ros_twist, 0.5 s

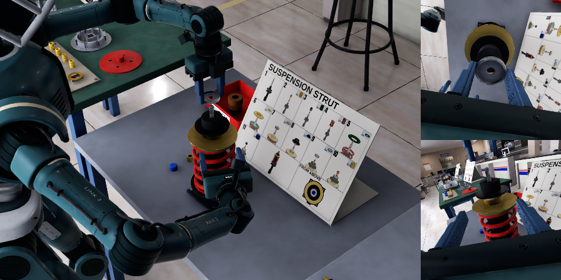R 482 -133 995, 14 99 1, 99 -14 0, 80. L 502 5 1082, 0 2 -100, 97 26 0, 47. Base. Camera 148 -1303 2022, 20 75 -63, 96 -29 -4

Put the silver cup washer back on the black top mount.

right_twist: {linear: {x: 0.000, y: 0.000, z: 0.000}, angular: {x: 0.00, y: 0.00, z: 0.00}}
right_gripper: {position: 0.080}
left_twist: {linear: {x: -0.001, y: -0.007, z: -0.017}, angular: {x: -0.01, y: 0.00, z: 0.01}}
left_gripper: {position: 0.037}
cmd_vel: {linear: {x: 0.000, y: 0.000}, angular: {z: 0.000}}
